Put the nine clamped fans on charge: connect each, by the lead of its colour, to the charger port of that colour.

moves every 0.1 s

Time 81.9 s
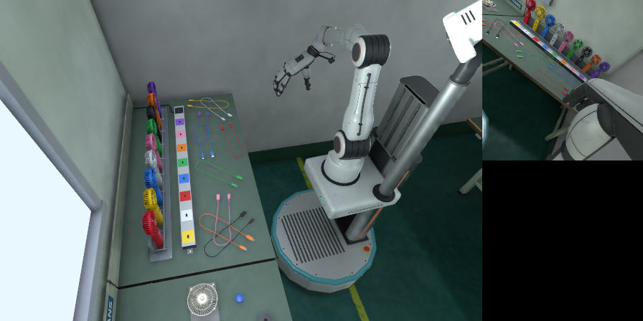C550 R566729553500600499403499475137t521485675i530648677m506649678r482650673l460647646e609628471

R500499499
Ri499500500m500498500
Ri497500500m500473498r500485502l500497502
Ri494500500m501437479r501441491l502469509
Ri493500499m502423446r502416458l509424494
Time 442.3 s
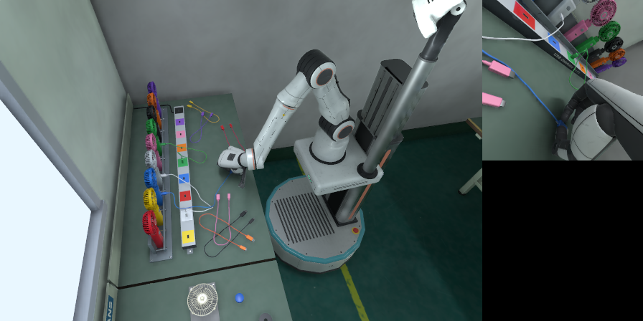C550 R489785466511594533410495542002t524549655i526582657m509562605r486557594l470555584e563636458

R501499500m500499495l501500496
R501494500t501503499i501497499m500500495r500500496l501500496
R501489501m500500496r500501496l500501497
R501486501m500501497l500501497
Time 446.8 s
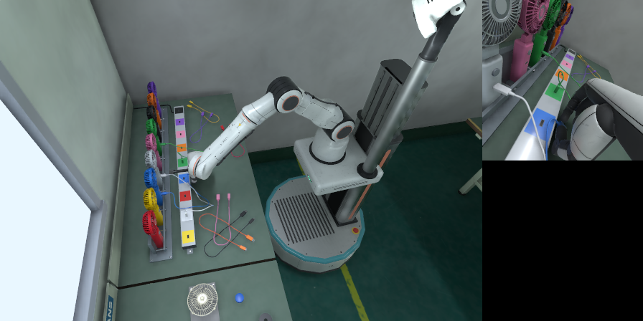C550 R443781455484599504487494599001t525550654i526581657m509562597r486558586l470557578e539657451

R500503501
R500503501
hold
hold
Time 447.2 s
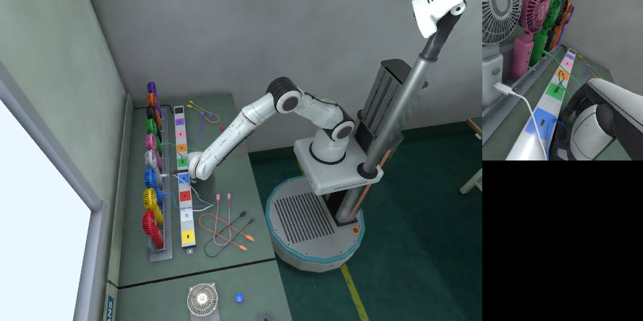C550 R443781456484599504487494599001t524550654i526581656m509562597r486558586l470557578e538657451

R501498501
R501494501
R500492500
R498494499500499500500
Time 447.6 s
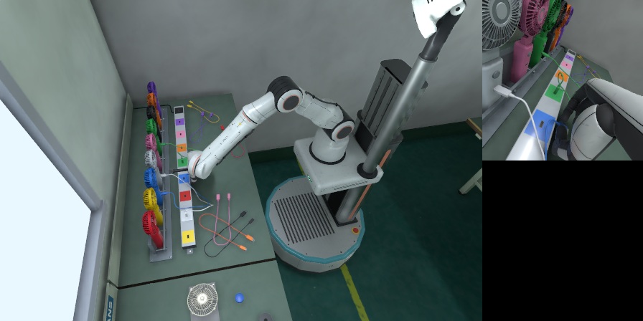C550 R442779455484599504487494599001t525550654i526581657m509562597r486558586l470557578e539657451

R499499498
R500503500
R500504500
R500503501
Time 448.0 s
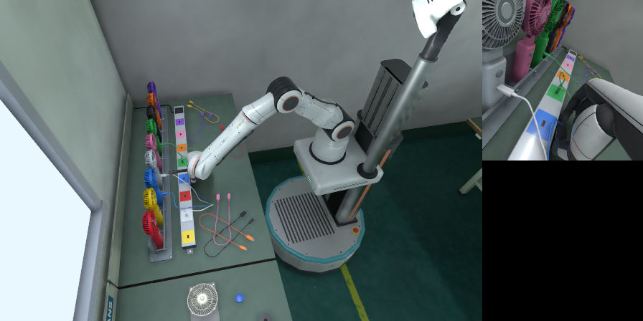C550 R442780455484599504486494599000t525550654i526581656m509562597r486558586l470557578e539657451

R500503500
R500504501
hold
hold
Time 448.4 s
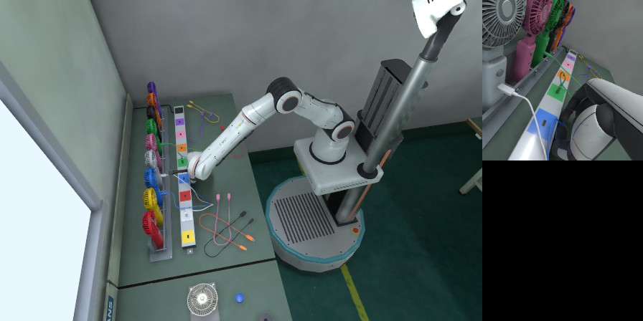C550 R442781455484599503486494599001t524550654i526582656m509562597r486558586l470557578e538657451

hold
R501503501t500501500i500499500
R501505501t500500499i500499500
R500508501t500499500i500501500
R500509501t500498501i500502500
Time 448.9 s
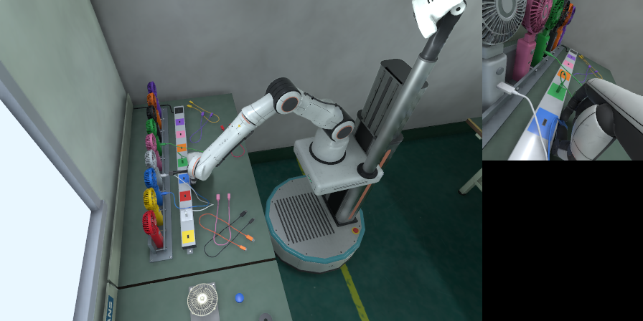C550 R442782455484599503486494599003t524549653i526583657m509562597r486558586l470557578e538658451

R501506500
Rt501499500
Rt501499500
Rt500503501i500497500m500500509r500499508l500499507
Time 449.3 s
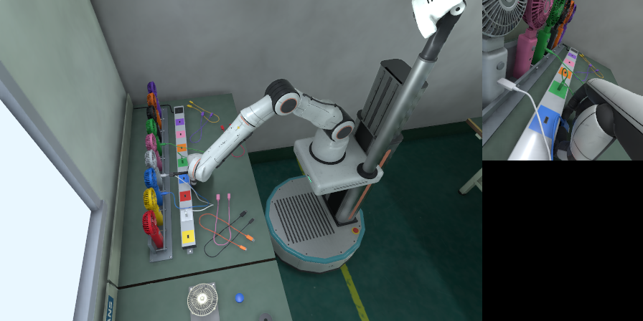C550 R442784455484599504486494599005t524547654i526584657m509562597r486558586l470557578e537659450

R500500501t500505501i500495500
Ri500495500
Rt501504498i501496497m500500501r499500500l501500500
Rt502508495i502492494m500500496r500500496l501501496
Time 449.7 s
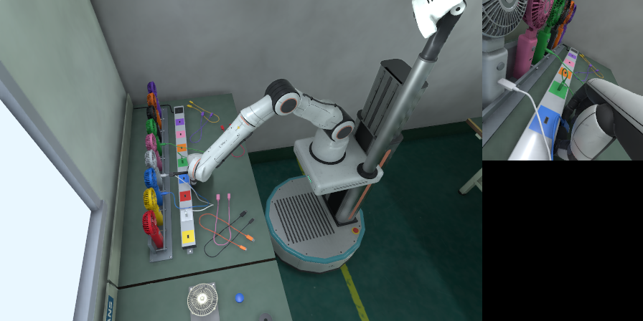C550 R442784455484599504486494599002t524549655i525582658m509562605r486557594l469556585e537659450

Rt503514493i503487492
Rm500500495r500500496l501501496
Rt502514494i502487493m500500495r500500496l501501497
Rr500500496l501501497
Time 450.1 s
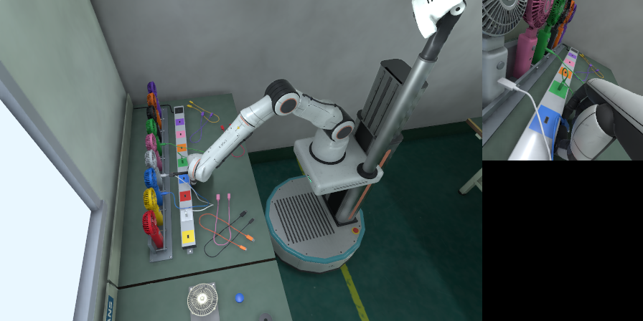C550 R442784455484599504486494599000t524551653i526582656m509562599r486557588l470557579e537659450

Rt502512495i502488494m500500496r500501496l500501497
Rt501507498i501492497m500500496r500501496l500501497
Rt501505498i501494498m500500496r500501496l500501497
R501499501m500500496r500501496l500501497
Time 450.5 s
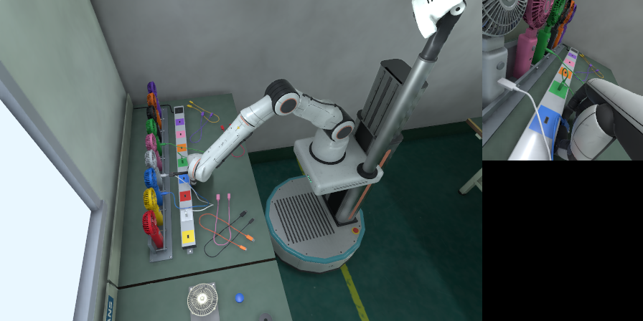C550 R442784455484599504486494599000t524550654i526582657m509562594r486558583l470559575e537659450

R502499501m500501496l500501497
R504496501r499502498
R505492501
R507486501m500501499r499502499
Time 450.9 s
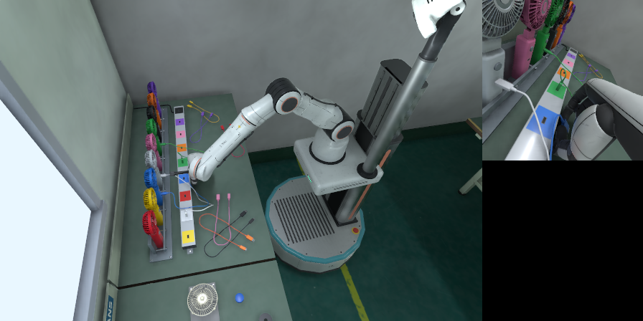C550 R443783455484599504486494599002t524550654i526582657m509563590r486560580l469560573e538658451

R507480501
R506478501499500503500
R505479501498500507500t501507498r500501499
R502481500498501512500t501506498
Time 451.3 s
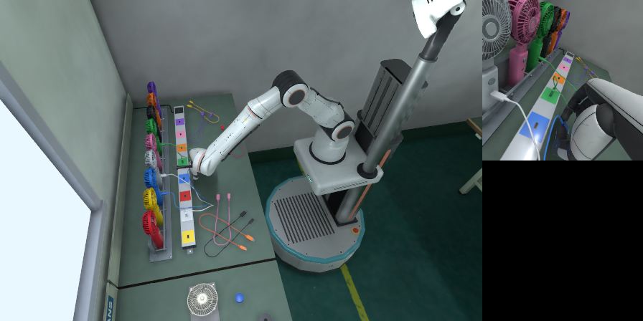C550 R445774455479598502487495599002t524550654i526582657m509564589r486561580l469560572e544651453

R499484499497501515500
R497487498496501515500
R495487497496500516500t501507497
R493488496497500516500t501506498
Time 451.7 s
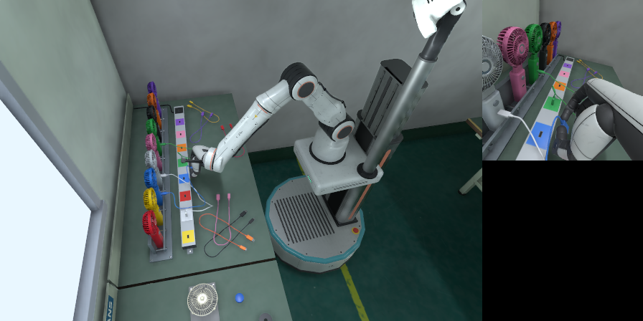C550 R442767454457590497488498599002t524550654i526582657m509564589r486561579l469560572e550645454

R492490496497501516500t501507497
R490493495496501517500t501506498
R489495495496500517500t501507497
R490498496496500516500t501509497i502491496
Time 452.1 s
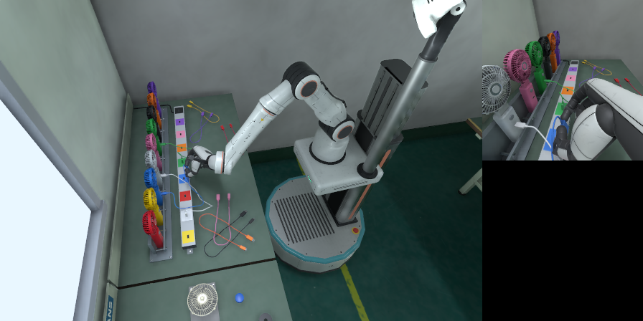C550 R436764451436577493489501599002t524550654i526582657m509564589r486561579l469560572e551645453

R490501496496500515500t501510496i502489495
R492505496497500513500t501512495i502488494
R493507497497501511500t502513494i502487493
R494510499498501507500t502515493i502485492
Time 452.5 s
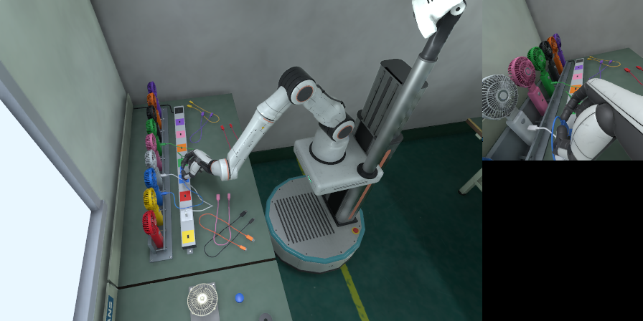C550 R431765449422562489490504599001t524551654i526582657m509564589r486561579l469560572e548648451

R495511500499500504500t502513494i502487493
R498507500t501508497i502491496m500501499l500500499
R500501501500500501500t501506498i501493497
R501499501
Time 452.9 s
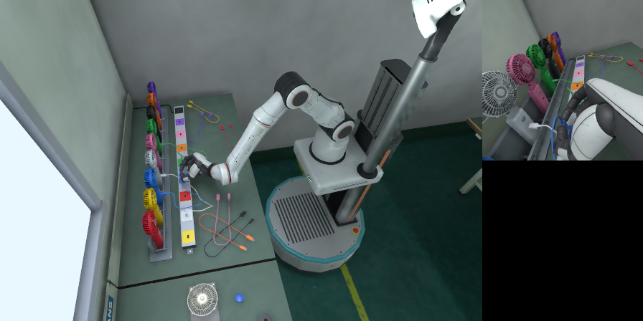C550 R430768449420559489489504599002t524550654i526582657m509564589r486561579l469560572e545651450

Rl501500500
Rm500499500
hold
R502501501501501501500t501508497i502492496
R503505500503503504500
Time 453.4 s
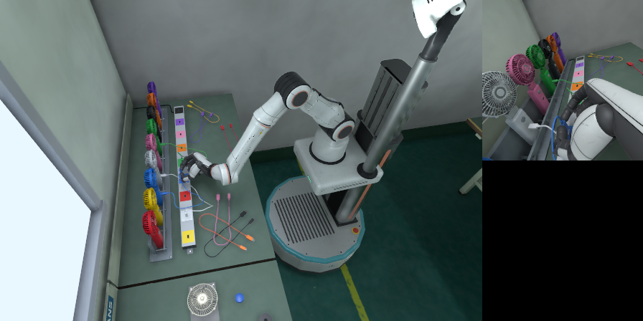C550 R430768449420559490490503599002t524550654i526582657m509564588r486561579l469560572e545652449

R504507500503503505500
R503506500t501509496i501490495
R501504501t501508497i501491496
R502504502
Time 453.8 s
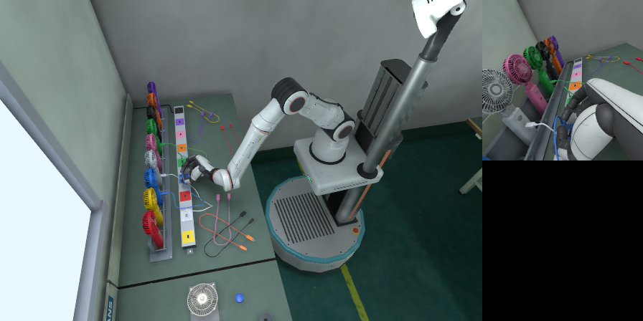C550 R431771449417555494493500600002t524550654i526582657m509564588r486561579l469560572e542655447

R501503501
R499501499
R498500499
R500500502
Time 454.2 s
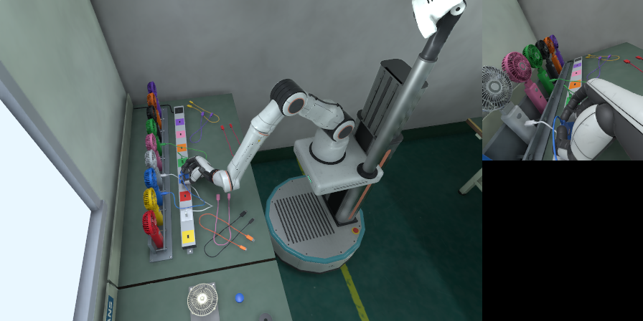C550 R430772449417555494493500600002t524550654i526582657m509564588r486561579l469560572e542656446

R502500503
R503500502
R503500500
R501500499
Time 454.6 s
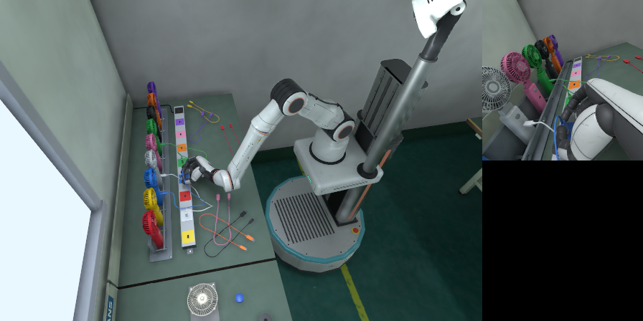C550 R431772449417555494493500600002t524550654i526582657m509564588r486561579l469560572e542656446

R500500499t501509496i502491495
R499500500t501511495i502489494
R499501502t501513494i502487493
R500501503t502514494i503486493
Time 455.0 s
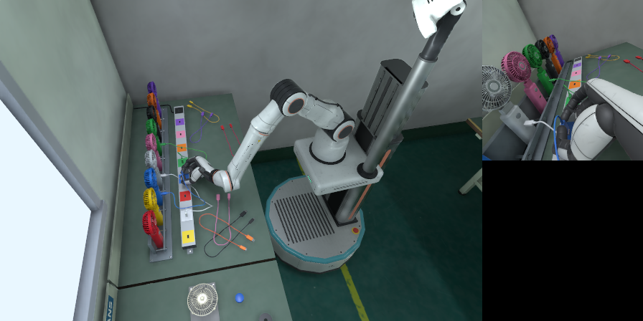C550 R430773449417555494493500600001t524550654i526582657m509564588r486561579l469560572e541656446

R501501502t502516493i503484491
R501501500t502518492i503483490
R501501500
hold
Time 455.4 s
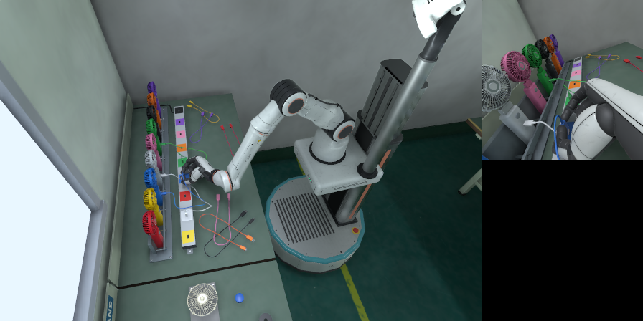C550 R431773449417555494493500600000t525551654i526581657m509564588r486561579l469560572e541656446

hold
R502501500t503521490i505479488
Rt503522489i505478487
R502503500
